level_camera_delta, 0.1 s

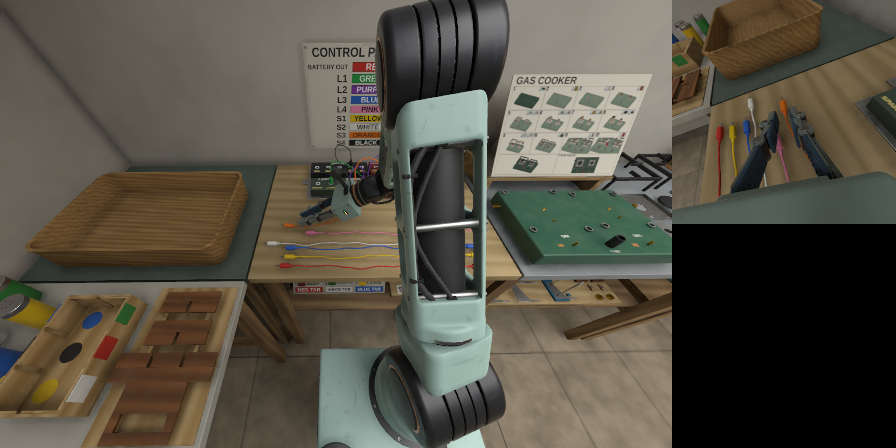R -92 511 463, -81 58 10, 12 -1 99, 21. Base. Camera 564, 0 76 65, 100 0 0

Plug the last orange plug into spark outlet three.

R500504499500501500500
